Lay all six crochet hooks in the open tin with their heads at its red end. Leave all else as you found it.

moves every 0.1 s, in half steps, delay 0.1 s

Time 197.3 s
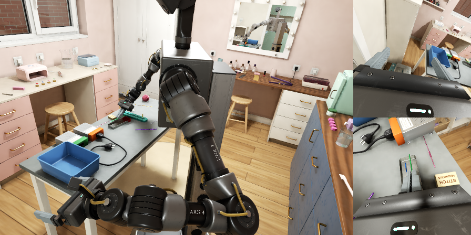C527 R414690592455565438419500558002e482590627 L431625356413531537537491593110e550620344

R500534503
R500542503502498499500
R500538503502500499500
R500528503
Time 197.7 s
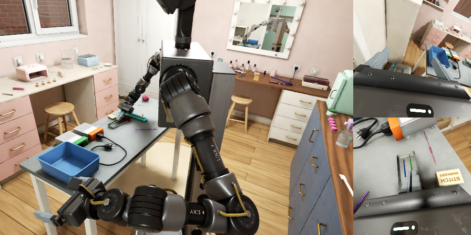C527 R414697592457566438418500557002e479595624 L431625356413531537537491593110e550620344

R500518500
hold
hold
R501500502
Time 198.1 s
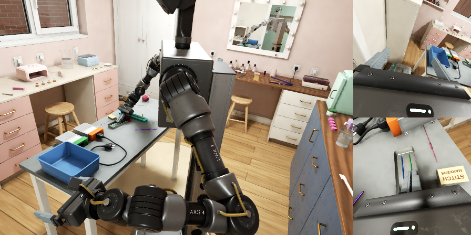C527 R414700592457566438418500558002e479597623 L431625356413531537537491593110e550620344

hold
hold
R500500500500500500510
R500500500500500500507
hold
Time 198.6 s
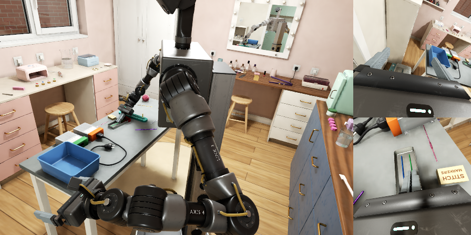C527 R415700592457566438418500558003e479597624 L431625356413531537537491593110e550620344

hold
hold
hold
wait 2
R500478500
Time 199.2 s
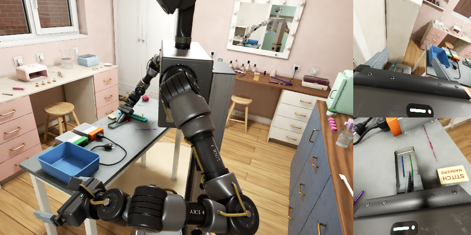C527 R415700592457566438418500558008e479597623 L431625356413531537537491593110e550620344

R496458498
R472444492
R445448482500498500500
R417464474500494500500
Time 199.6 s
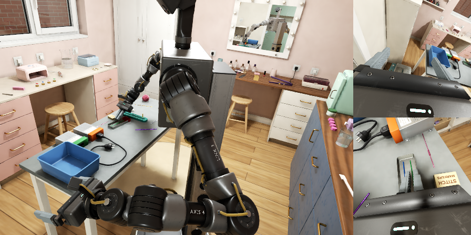C527 R411692591457566438418500558008e480592626 L431625356413531537537491593110e550620344

R403484470498494501500
R404500472498494501500
R418508475
R442510481500498500500
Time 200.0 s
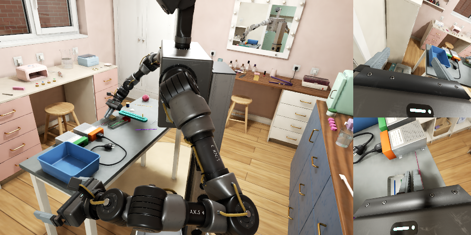C527 R394689586459565436416500554008e470595621 L431625356413531537536491593110e550620344

R463510487
R482508494
R490504498
hold
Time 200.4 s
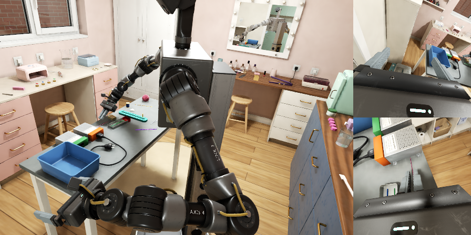C527 R387691584459565436416500554008e462599616 L431625356413531537537491593110e550620344

hold
hold
R499512493500500500522
R497522487
R496534483
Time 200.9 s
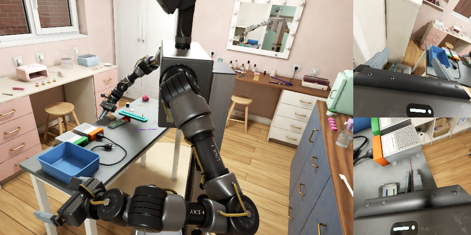C527 R386693583459565436416500554018e461600615 L431625356413531537537491593110e550620344

R494536487
R497534490500502500500
R499528493
R500520497
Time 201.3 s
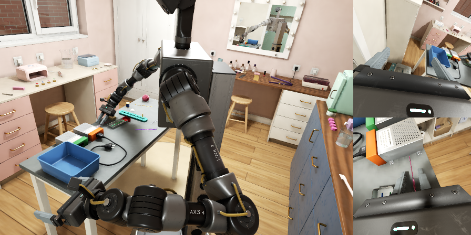C527 R385699581459565436416500555030e460604612 L431625356413531537537491593110e550620344

R500512500
R500506500
hold
hold
R500504500500500500469
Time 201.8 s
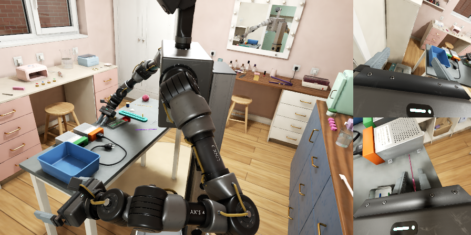C527 R385700581458565436416500555030e459607610 L431625356413531537537491593110e550620344

hold
hold
R500504500502500499500
hold
hold
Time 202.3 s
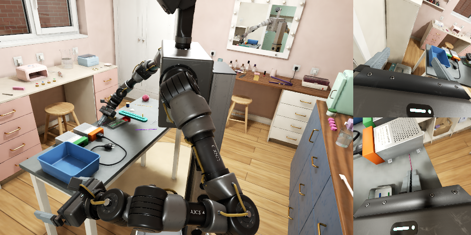C527 R385700581458565436416500555001e459607610 L431625356413531537537491593110e550620344

hold
hold
R500486500
R503466500
R518446506
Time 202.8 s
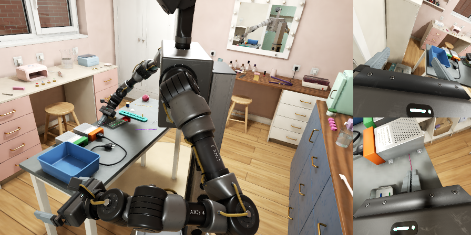C527 R386698581459565437416500555001e460604612 L431625356413531537537491593110e550620344

R542442512
R568452518500502500500
R586470523
R593488525498504501500
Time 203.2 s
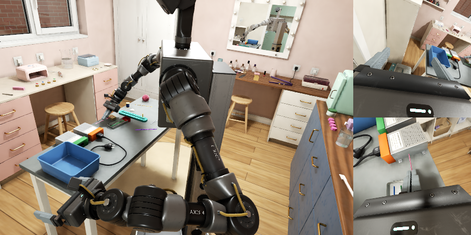C527 R395689583458566437417500556001e467596620 L431625356413531537537491593110e550620344

R593498525
R583506523
R572508520499502498500
R550508512
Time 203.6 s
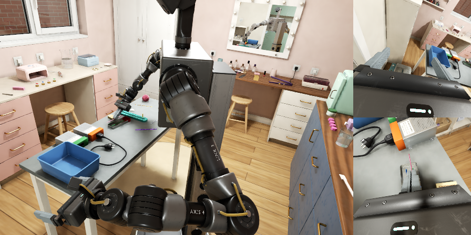C527 R412689588456565438418499557001e480590626 L431625356413531537537491593110e550620344

R532508509
R517506504
R510504502
hold
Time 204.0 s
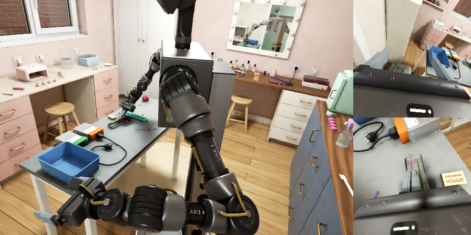C527 R418690589456565438418500558001e483589628 L431625356413531537537491593110e550620344

hold
hold
R500516503503500497500
R500532503507500496500
R501540502507500496500
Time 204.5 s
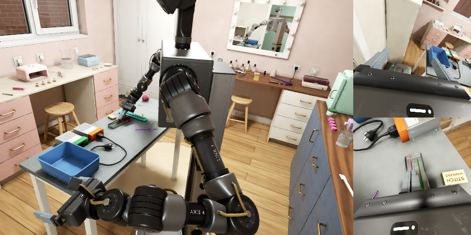C527 R419692589457566439418500558001e483589627 L431625356413531537537491593110e550620344

R500536500
R501526502
R500516500502502499500
hold
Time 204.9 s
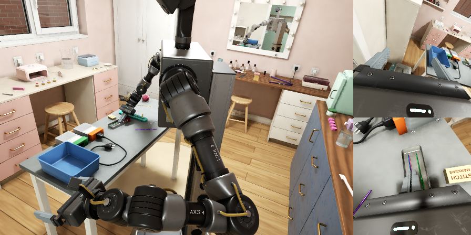C527 R419698590458568440418500558001e481594626 L431625356413531537537491593110e550620344

R500502500
hold
hold
R500500500500500500512
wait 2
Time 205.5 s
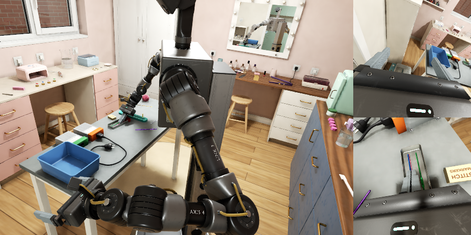C527 R419699590458569441419500558005e481594625 L431625356413531537537491593110e550620344

hold
hold
hold
hold
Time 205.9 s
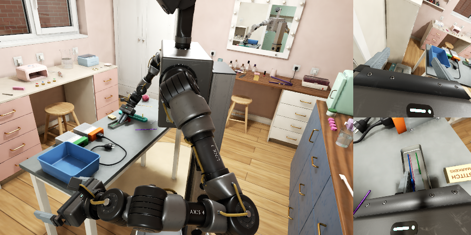C527 R419699589458569441419500558013e481594625 L431625356413531537537491593110e550620344

R500480500
R504460499
R526450496500510500500
R552454490500522500500
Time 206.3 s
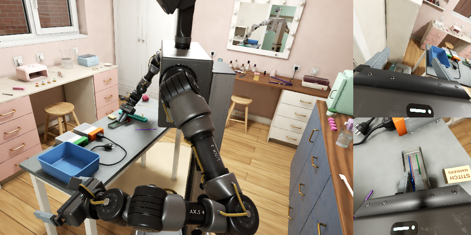C527 R419696590458569441419500558013e482591627 L431625356413531537537491593110e550620344

R575468486500532500500
R583480484498536501500
R586492484498538501500
R583498484498538501500
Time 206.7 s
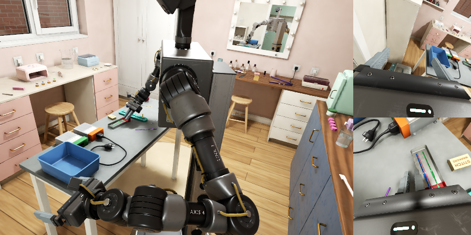C527 R431689587448569450431500572013e491582631 L431625356413531537537491593110e550620344

R585502485498536501500
R586502484498536501500
R586502484498538501500
R585504485500538500500
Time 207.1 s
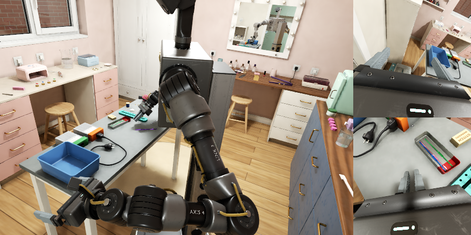C527 R448688584436569465451500587013e496583631 L431625356413531537537491593110e550620344

R578508486500534500500e524556485
R565510489501528502500
R546512492501520502500
R530510495500514500500
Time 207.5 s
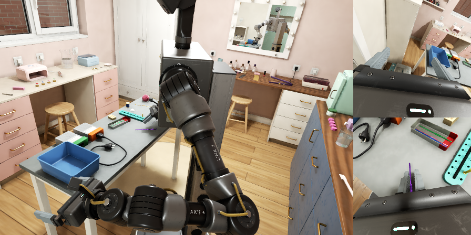C527 R463689581430569480473500596013e501592629 L431625356413531537537491593110e550620344

R517508496500508500500
hold
R502502499
hold
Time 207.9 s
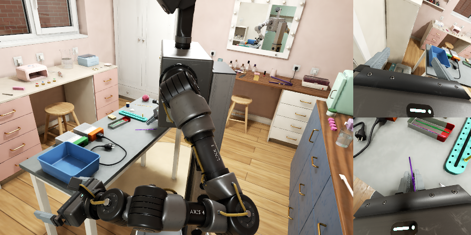C527 R468691580429569485479500598013e504597627 L431625356413531537537491593110e550620344

hold
R495510497498500501517
R489522494
R484532490
R485536492
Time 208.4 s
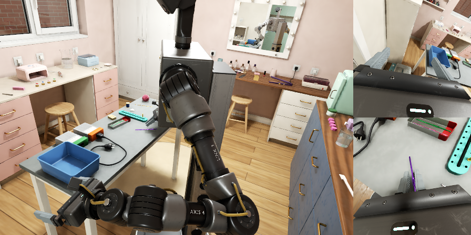C527 R466694579428568485479500598021e504599626 L431625356413531537537491593110e550620344

R489534494
R495528497
R497518500
R499512498
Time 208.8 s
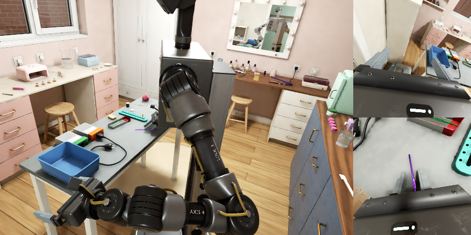C527 R464700578428568485479500598030e503604624 L431625356413531537537491593110e550620344

hold
hold
hold
R500504500502500499470
hold
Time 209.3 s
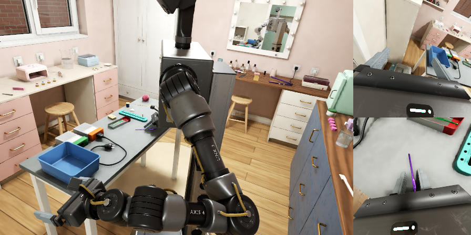C527 R464701578428568485479500598030e503605623 L431625356413531537537491593110e550620344

hold
hold
hold
hold
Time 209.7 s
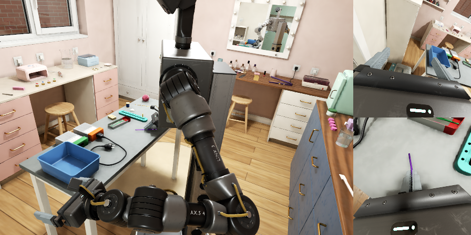C527 R464701578428568485479500598004e503605623 L431625356413531537537491593110e550620344

hold
hold
R500482503
R495462504500498500500
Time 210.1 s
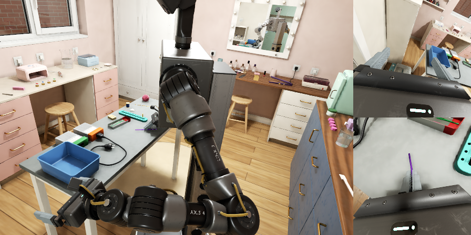C527 R464700578428568485479500598003e503605623 L431625356413531537537491593110e550620344

R472444508500490500500
R449442512498478501500
R428456514498468501500
R418476518499464498500
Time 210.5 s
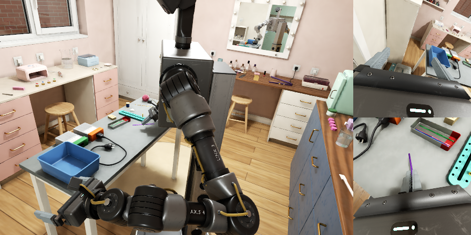C527 R456690580430568477468499595003e499591629 L431625356413531537537491593110e550620344

R412490523499462498500
R413496525499462498500
R414498526500462500500
R415500523502462499500
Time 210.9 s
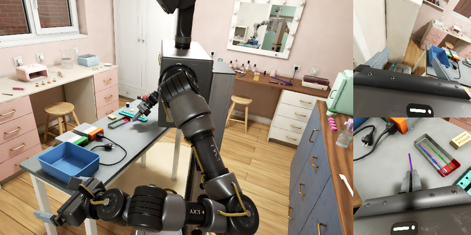C527 R441689584437568461447500585003e495584631 L431625356413531537537491593110e550620344

R413500525502462499500
R415502523500462500500
R423504521500466500500
R435506516500472500500
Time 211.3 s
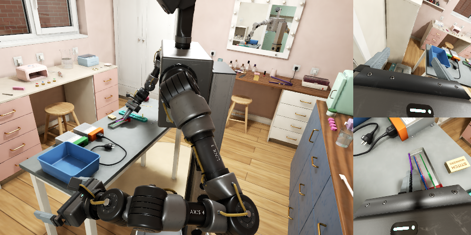C527 R424689589449568447427500569003e489583630 L431625356413531537537491593110e550620344

R452508512502480499500
R467508507502486499500
R483506504
hold
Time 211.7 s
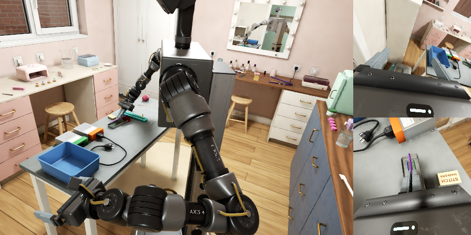C527 R416690591457568441419500559003e483588628 L431625356413531537537491593110e550620344

hold
R500500500
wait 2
R500518500503498497500
R500534500505498496500
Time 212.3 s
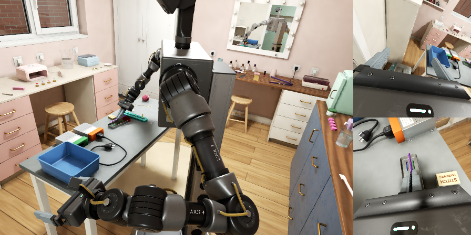C527 R415691591457568441419500558003e482588627 L431625356413531537537491593110e550620344

R500540500506500498500
R500534503506502498500e484518490
R501526502
R498516501
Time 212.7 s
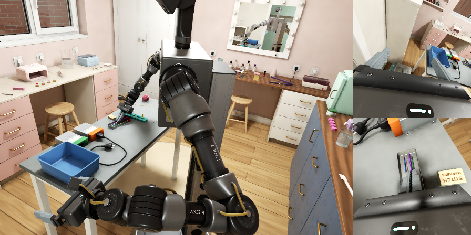C527 R415697591459571443419500558003e480593625 L431625356413531537537491593110e550620344

hold
R500502500
hold
hold
R500500500500500500510
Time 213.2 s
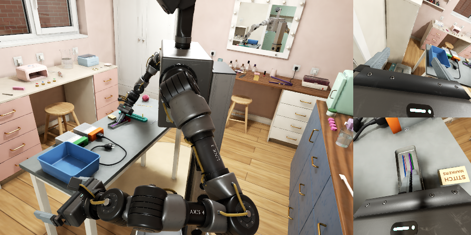C527 R415699591459572443419500558003e478594625 L431625356413531537537491593110e550620344

R500500500500500500509
hold
hold
hold
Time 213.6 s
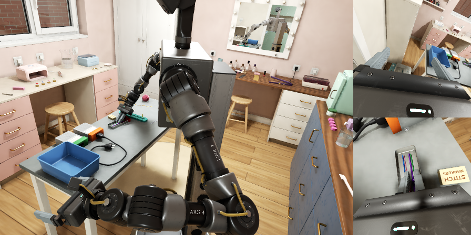C527 R415699591459572443419500558012e478594625 L431625356413531537537491593110e550620344

hold
R500478500
R502456506
R515444532500510500500
R528452563502522499500
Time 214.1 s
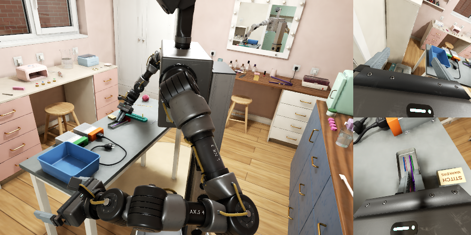C527 R415695592459572444419500558012e480591626 L431625356413531537537491593110e550620344

R539470591503534497500
R543486603500538497500
R548496611502540496500
R547500613503540497500
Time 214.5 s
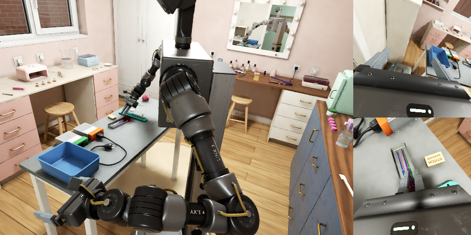C527 R422689607450573453432500573012e488581630 L431625356413531537537491593110e550620344

R547500610503540497500
R547502610503540497500
R547500613502540496500
R547500610502540496500
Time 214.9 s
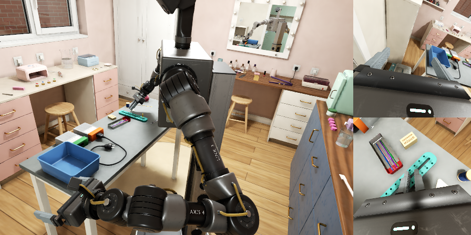C527 R431689629441575470454500589012e493578632 L431625356413531537537491593110e550620344

R548500611502540496500
R548502611502540496500
R548502611502540496500
R546504608500540497500
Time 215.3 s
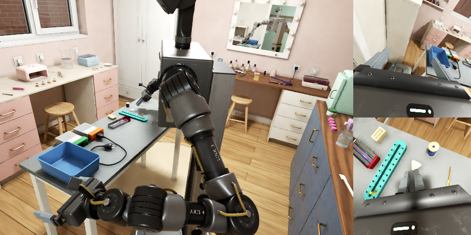C527 R441689651438577486479500598012e496579632 L431625356413531537537491593110e550620344

R541506599502536499500
R535510583502530499500
R527512562502522499500
R518512540500516497500
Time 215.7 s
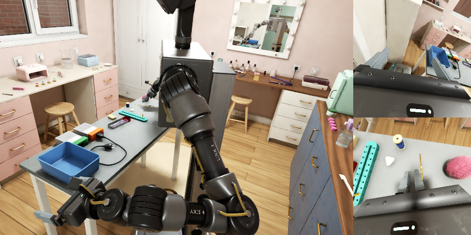C527 R449690670438578502503500600012e498585631 L431625356413531537537491593110e550620344

R511508522
R503504510502504499500
hold
hold
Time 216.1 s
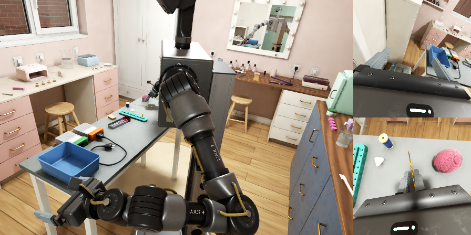C527 R452691675439579506510500599012e499589630 L431625356413531537537491593110e550620344

hold
R493510498500502500517
R487522498
R483534496
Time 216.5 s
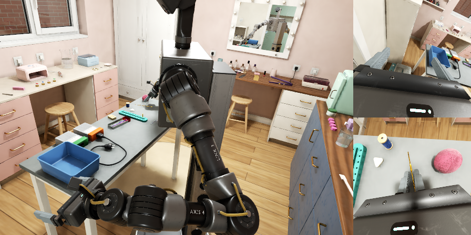C527 R451693675439579507511500599024e499590629 L431625356413531537537491593110e550620344

R487538498
R490534498
R493528498
R496520498
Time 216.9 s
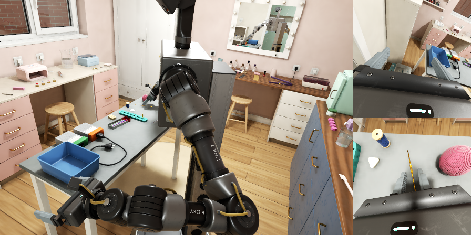C527 R449699675439579507511500599029e498597627 L431625356413531537537491593110e550620344

R499514498
hold
hold
hold
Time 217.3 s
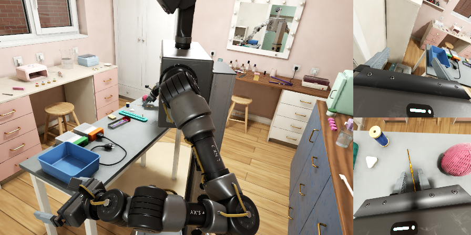C527 R449701675439579507511500599029e498601625 L431625356413531537537491593110e550620344

R500506500500500500470
hold
hold
hold
hold
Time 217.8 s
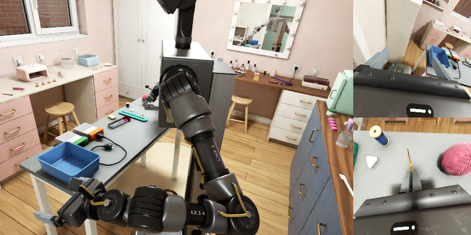C527 R449701675438579507511500599002e498601625 L431625356413531537537491593110e550620344

hold
hold
hold
R498482501
R497460500499504498500
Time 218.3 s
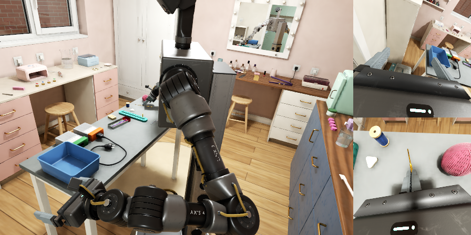C527 R449701675438579507511500599001e498601625 L431625356413531537537491593110e550620344

R496446498500516500500
R497454490500530500500
R498466486500538500500
R497476484499540498500
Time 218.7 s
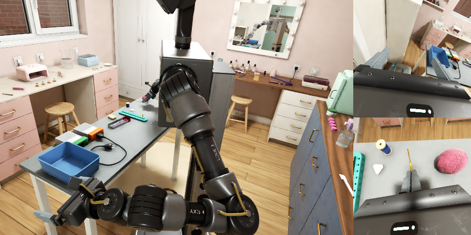C527 R448692674440579516525500597001e497586630 L431625356413531537536491593110e550620344

R495486485499540498500
R493492485500542500500
R493496482500542500500
R493496480500542500500
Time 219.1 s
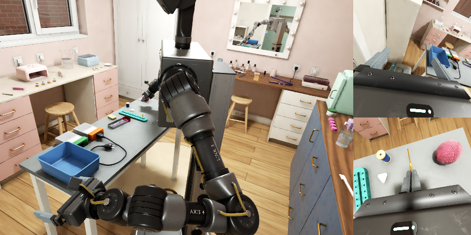C527 R447689671447579531551500586001e496576632 L431625356413531537537491593110e550620344

R492496478500542500500
R495498478500542500500
R492498478500542500500
R492500475499542498500
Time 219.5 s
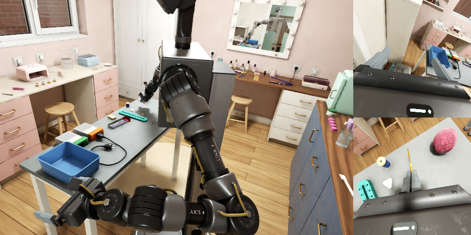C527 R445689666459579546575500566001e495573633 L431625356413531537537491593110e550620344

R491500474499542498500
R491500471500542500500
R491500468502542499500
R488502465502542499500
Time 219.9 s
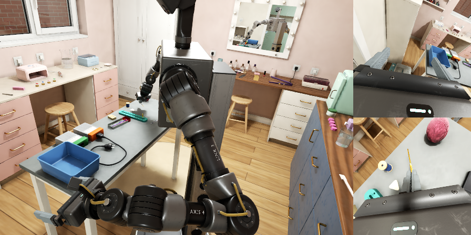C527 R444689661472579555589501545001e493575632 L431625356413531537537491593110e550620344

R487502464499542498500e463536487
R486502459499542498500
R483500456500544500500
R485500452502544499500
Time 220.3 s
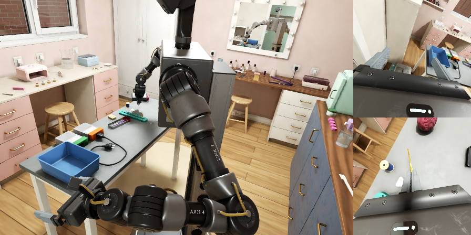C527 R441689654488579560598500519001e487581630 L431625356413531537537491593110e550620344

R484500448502544499500
R484502445500542497500
R482504442500540497500
R481504438499538498500e421540454
